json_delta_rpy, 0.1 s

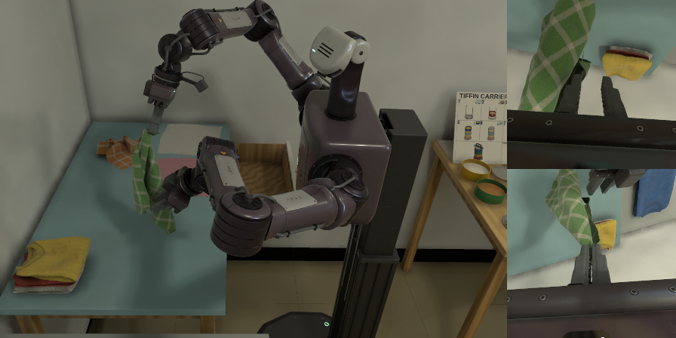R 521 1 1274, 28 23 -93, 1 97 24, 2. L 511 70 1085, 68 -24 -69, 14 97 -20, 25. Base. Camera 282 1024 1868, -2 -82 -57, -100 -1 4

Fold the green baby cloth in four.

{"right": {"position": {"x": 0.3, "y": -0.2, "z": -0.1}, "grip": 0.00}, "left": {"position": {"x": 0.6, "y": -0.3, "z": -0.8}}}
